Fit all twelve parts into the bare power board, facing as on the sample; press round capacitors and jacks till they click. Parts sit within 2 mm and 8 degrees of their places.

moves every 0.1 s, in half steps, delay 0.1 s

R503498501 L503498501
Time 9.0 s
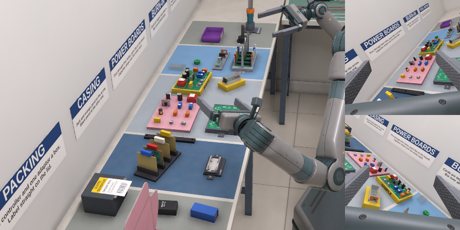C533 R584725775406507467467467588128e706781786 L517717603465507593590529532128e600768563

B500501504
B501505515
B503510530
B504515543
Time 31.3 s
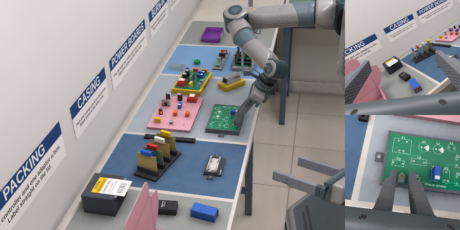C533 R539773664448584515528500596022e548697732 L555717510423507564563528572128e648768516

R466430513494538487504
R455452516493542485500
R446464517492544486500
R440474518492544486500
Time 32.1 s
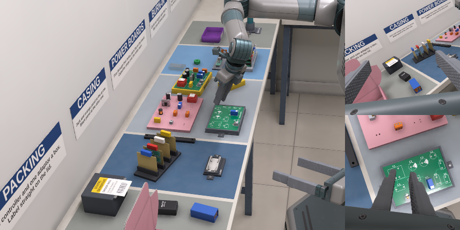C533 R521756668473593526570500571026e548684735 L555717510423507564563528572128e648769516

R435498516488544492500
R434498514487544495500
R434500514487542495500
R433500512485542496500
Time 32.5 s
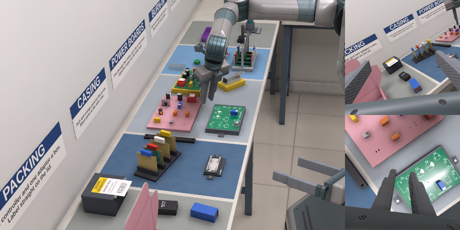C533 R509756671486596525587500549026e548687734 L555717510423507564563528572128e648769516

R433502512485542496500
R433504512486542498500
R432506510486542498500
R432510510485544500500
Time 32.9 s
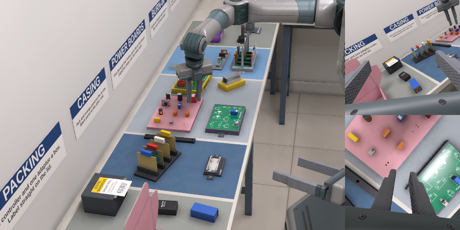C533 R497757673496598518597499525026e547689731 L555717510423507564563528572128e648769516

R435514511485544500500
R437520511484542503500
R437528511484542503500
R441548509485540505500
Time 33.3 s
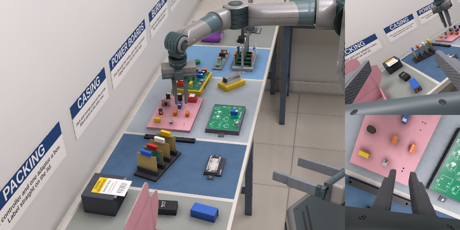C533 R483760675501600508600499494026e546693725 L555717510423507564563528572128e648769516

R449564508486536504500
R468570506491524504500
R486562502
R498538501499504503500
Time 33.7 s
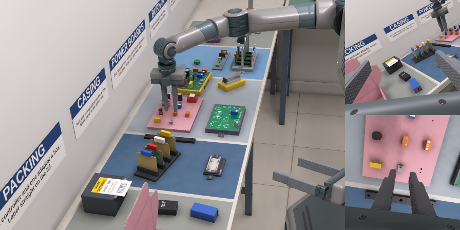C533 R475771676501600500597499475026e546701722 L555718510423507564563528572128e648769516

hold
hold
hold
R501514502500498500500
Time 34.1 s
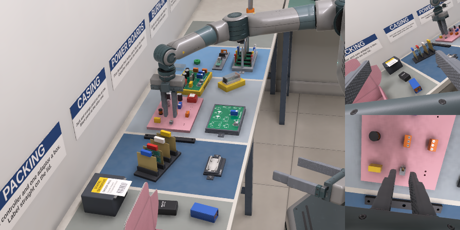C533 R474775676500600500596500474026e546702722 L556717510423507564563528572128e648769516

R502532504
R503544501
R503542501
R503528501
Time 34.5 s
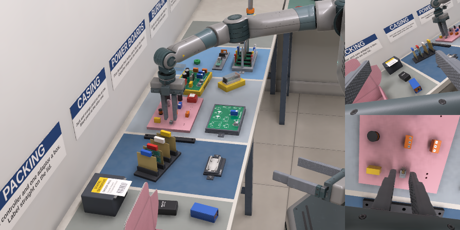C533 R474779676500600500597500474026e547704721 L555718510423507564563528572128e648769516

hold
hold
R503498501501500502474
hold
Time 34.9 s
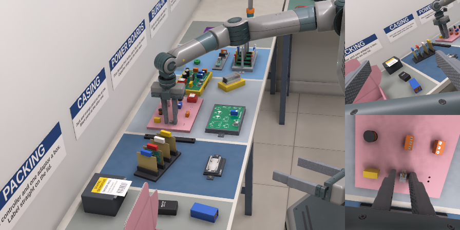C533 R474783676500600500597500474026e547706720 L555717510423507564563528572128e648769516

R503498503
hold
hold
hold
